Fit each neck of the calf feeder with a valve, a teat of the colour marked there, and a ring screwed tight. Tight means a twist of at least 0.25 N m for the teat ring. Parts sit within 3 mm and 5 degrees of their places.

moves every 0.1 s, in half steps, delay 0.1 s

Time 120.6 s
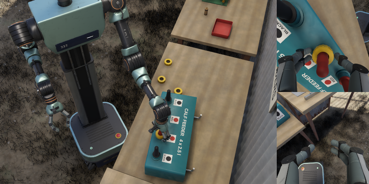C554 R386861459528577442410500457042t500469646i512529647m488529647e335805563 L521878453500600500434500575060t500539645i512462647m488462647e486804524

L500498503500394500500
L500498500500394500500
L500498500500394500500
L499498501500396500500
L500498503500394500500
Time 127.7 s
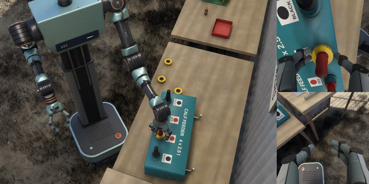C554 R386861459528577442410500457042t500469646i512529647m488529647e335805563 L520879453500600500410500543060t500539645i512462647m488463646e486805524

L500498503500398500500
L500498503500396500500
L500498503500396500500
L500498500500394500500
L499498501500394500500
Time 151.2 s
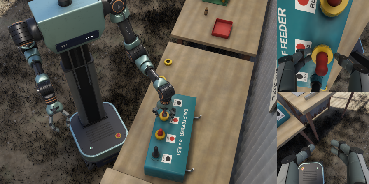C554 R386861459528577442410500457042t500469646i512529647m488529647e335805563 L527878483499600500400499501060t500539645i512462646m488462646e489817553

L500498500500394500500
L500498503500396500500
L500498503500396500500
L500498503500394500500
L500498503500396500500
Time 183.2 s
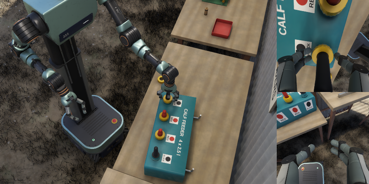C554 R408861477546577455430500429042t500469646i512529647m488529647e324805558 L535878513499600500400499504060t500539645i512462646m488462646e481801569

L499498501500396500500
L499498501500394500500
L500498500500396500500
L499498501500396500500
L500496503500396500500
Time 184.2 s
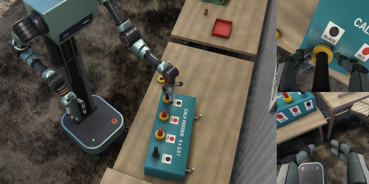C554 R408861477546577455430500429042t500469646i512529647m488529647e324805558 L536878513500600500524500403060t500539645i512462646m488462646e481801569

L499498501500500500500
Lt500496500i500504500m500504500
L496496501t500488500i500512500m500512500
L494496500t500494500i500505500m500505500
L494496500t500487497i500510498m500510498
L496498498500508500500t500478493i500517496m500517496
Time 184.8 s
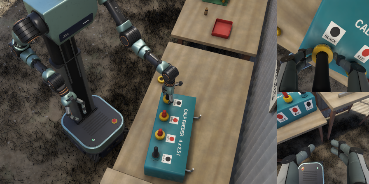C554 R408861477546577455430500429042t500469646i512529647m488529647e324805558 L535878513500600500525500403050t500533646i512467647m488467647e481801569

L496498498500544500500t500476492i500519495m500519495
L494496500500582500500t500474492i500522495m500521495
L494496500500600500500m500522495
L494496500500606500500t500475492
L494496500499604501500
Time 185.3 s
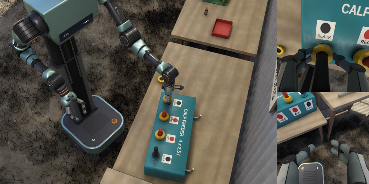C554 R408861477546577455430500429042t500469646i512529647m488529647e324805558 L535878513500600501474501404047t500531645i512467646m488468646e481801568

L496496501499606501500
L497496500500606500500
L496496498500606500500
L496496498499604501500
L497496500499606501500
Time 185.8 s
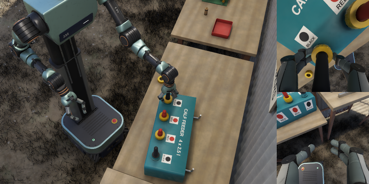C554 R408861478546577455430500429042t500469646i512529647m488529647e324805558 L535878513500600501405500469047t500531645i512467646m488467646e481801568

L497496500499604501500
L497496500499606501500
L496496498499606501500
L496496498500606500500
L496496498500606500500
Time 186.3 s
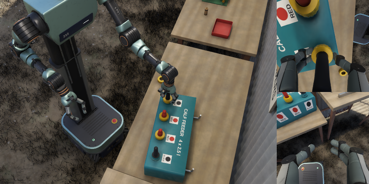C554 R408861478546577455430500429042t500469646i512529647m488529647e324805558 L535878514500600500421500562047t500531645i512468646m488468646e480802569

L496496498499604501500
L497496500499606501500
L497498500500606500500
L497498500500604500500
L497496500500604500500
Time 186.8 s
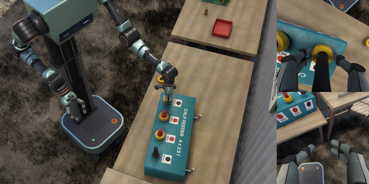C554 R408861478546577455430500429042t500469646i512529647m488529647e324805558 L535879514500600500510500600047t500532645i512468646m488468646e480802569

L497496500500604500500
L497498500500604500500
L497498500500602500500
L497496500500604500500
L497496500500604500500
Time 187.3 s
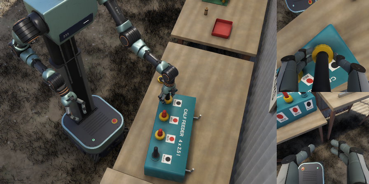C554 R408861477546577455430500429042t500469646i512529647m488529647e324805558 L535879514500600500588500547047t500532645i512468646m488468647e481802569

L497498500500606500500t500480494i500516496m500516496
L497498500500608500500t500493499i500506499m500505499
L497496500500596500500t500501500i500499500m500499500
L497496500500558500500t500502500i500498500m500498500
L497498500500522500500t500502500i500497500m500497500
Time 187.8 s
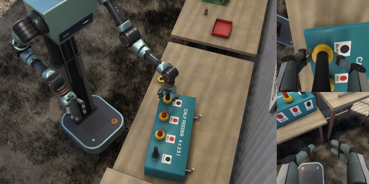C554 R408861477546577455430500429042t500469646i512529647m488529647e324805558 L535879514500600500589500454049t500534645i512467647m488468647e481801569

L499498501t500503500i500496500m500496500
L500498503500492500500t500505500i500495500m500496500
L500498503500454500500t500504500i500497500
L500498503500416497500t500502500m500498500
L498498504501398499500
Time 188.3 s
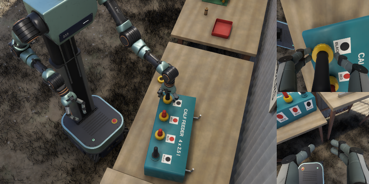C554 R408861477546577455430500429042t500469646i512529647m488529647e324805558 L535879513499600500591501458059t500539645i512462647m488463647e481801568

L497498503500398500500
L497496503500396500500
L497498503500396500500
L499498501500398500500
L499498501499394499500
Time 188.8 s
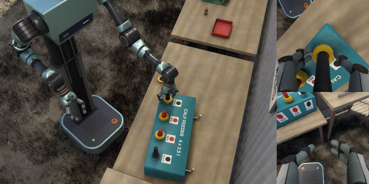C554 R408861477546577455430500429042t500469646i512529647m488529647e324805558 L535879514500600500586500551060t500539645i512462647m488462647e481801569

L499498501499394499500
L496498501500396500500
L497496500500394500500
L497498500500394500500
L499498501500396500500
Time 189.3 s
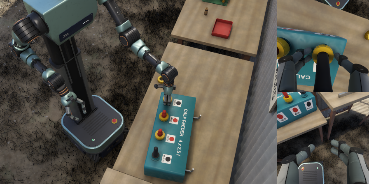C554 R408861477546577455430500429042t500469646i512529647m488529647e324805558 L535879514500600500504500600060t500539645i512462647m488462647e480802569

L499498501500396500500
L499498501500394500500
L499498501500394500500
L499498501500396500500
L500498500500396500500
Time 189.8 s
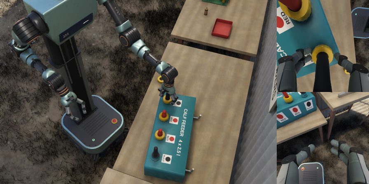C554 R408861477546577455430500429042t500469646i512529647m488529647e324805558 L534879513500600500419500558060t500539645i512462647m488462647e480802569

L500498500500398500500
L500498500500398500500
L499498501500394500500
L499496501500396497500
L499498501501396499500
